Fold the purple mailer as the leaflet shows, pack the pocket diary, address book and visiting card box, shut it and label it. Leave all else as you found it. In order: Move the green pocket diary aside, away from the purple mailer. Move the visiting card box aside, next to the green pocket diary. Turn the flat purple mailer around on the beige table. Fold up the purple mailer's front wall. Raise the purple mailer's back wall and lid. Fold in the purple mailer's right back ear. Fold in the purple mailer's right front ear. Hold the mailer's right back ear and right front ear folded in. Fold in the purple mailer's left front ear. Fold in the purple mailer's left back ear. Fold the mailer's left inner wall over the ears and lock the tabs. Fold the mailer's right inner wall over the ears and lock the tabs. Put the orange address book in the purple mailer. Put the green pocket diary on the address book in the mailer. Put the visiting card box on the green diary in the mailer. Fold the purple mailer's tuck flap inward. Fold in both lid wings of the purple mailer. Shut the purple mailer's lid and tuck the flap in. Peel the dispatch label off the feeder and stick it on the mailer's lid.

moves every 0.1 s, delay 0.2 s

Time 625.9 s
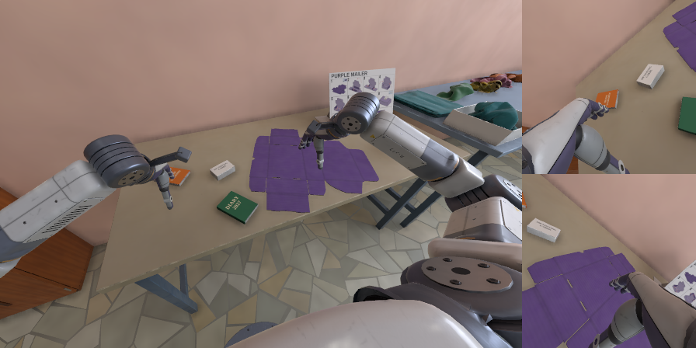C544 R539592374500600500465500594096t515488623i521606624m504606625r487607622l472604602e613572308 L428596338500600500535500406096t515512623i521394624m504394625r487393622l472396602e375574266 E479544

hold
R500498500 L500498500
R500492500e500492500 L500492500e500492500
R500484500e500483500 L500484500e500484500
R500476500e500477500 L500476500e500477500
R500471499e499476502 L500472499e500474501
R500473500e499477502 L500473500e500475501
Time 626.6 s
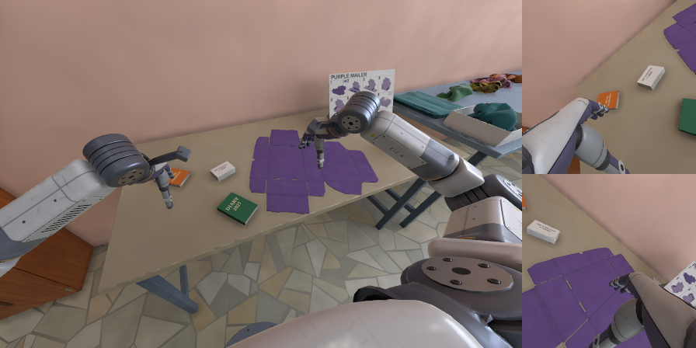C544 R539591374500600500465500594096t515488623i521606624m504606625r487607622l472604602e613570308 L428595338500600500535500406096t515512623i521394624m504394625r487393622l472396602e375573266 E479544

R500477500e499478501 L500477500e500478501
R500481500e500480500 L500480500e500480500
R500481500e500480500 L500480500e500480500
R500481500e500480500 L500480500e500480500
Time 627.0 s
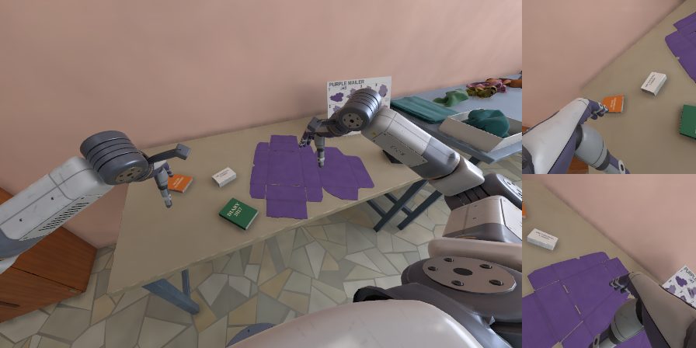C544 R539590374500600500465500594096t515488623i521606624m504606625r487607622l472604602e613570309 L428594338500600500535500406096t515512623i521394624m504394625r487393622l472396602e375572267 E479544

R500481500e500480500 L500481500e500480500
R500481500e500481500 L500482500e500481500
R500482500e500481500 L500482500e500482500
R500483500e500482499 L500483500e500483499
